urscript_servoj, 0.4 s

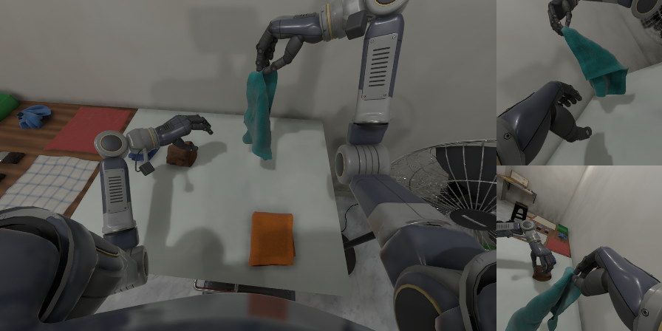R joints 3 69 -9 73 70 -100 -27, 539 1 1187, -1 43 -90, 28 87 41, 0, tips 19 44 122, 20 61 126, 4 53 124, -13 52 121, -28 53 110. L joints 66 22 -45 102 80 -77 -56, 487 193 972, 38 -45 -81, -52 62 -59, 60, tips 14 -10 125, 21 -84 126, 4 -84 125, -13 -85 122, -28 -86 109. Torso joints 584. Base. Head 5 57. Camera 104 7 1431, 54 5 -84, 9 -100 0
servoj([0.0570, 1.2126, -0.1644, 1.2792, 1.2246, -1.7402, -0.4741]) # right
rq_move(255) # right
set_thumb([0.019, 0.044, 0.122]) # right
set_index([0.020, 0.061, 0.126]) # right
set_middle([0.004, 0.053, 0.124]) # right
set_ring([-0.013, 0.052, 0.121]) # right
set_little([-0.028, 0.053, 0.110]) # right
servoj([1.1443, 0.3781, -0.7820, 1.7889, 1.3942, -1.3393, -0.9729]) # left
rq_move(96) # left
set_thumb([0.014, -0.010, 0.125]) # left
set_index([0.021, -0.084, 0.126]) # left
set_middle([0.004, -0.084, 0.125]) # left
set_ring([-0.013, -0.085, 0.122]) # left
set_little([-0.028, -0.086, 0.109]) # left
set_torso([0.584])
set_base([0.000, 0.000, 0.0000])
set_head([0.0862, 0.9938])

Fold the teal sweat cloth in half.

servoj([0.0573, 1.2124, -0.1646, 1.2803, 1.2238, -1.7401, -0.4726]) # right
set_thumb([0.018, 0.061, 0.114]) # right
set_index([0.020, 0.044, 0.120]) # right
set_middle([0.004, 0.049, 0.122]) # right
rq_move(95) # left
set_thumb([0.015, -0.009, 0.125]) # left
set_middle([0.004, -0.085, 0.125]) # left
set_base([0.000, 0.000, 0.0001])
